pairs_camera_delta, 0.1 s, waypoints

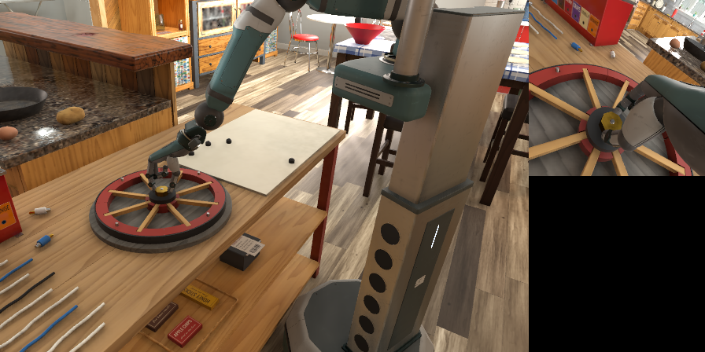R -277 33 1041, -10 97 23, -99 -13 12, 15, tips 13 26 124, 15 68 125, 6 45 63. Base. Camera 617, 5 -87 -49

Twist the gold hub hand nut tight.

position x=-1 y=-1 z=+1 rotation rx=-5.2 ry=+4.6 rz=+3.5 grip=-15 thumb thumb_x=+6 thumb_y=+22 thumb_z=-7 index index_x=+3 index_y=-22 index_z=-7 middle middle_x=+0 middle_y=+0 middle_z=+0 | base forward=+0 left=+0 turn_left=+0.0
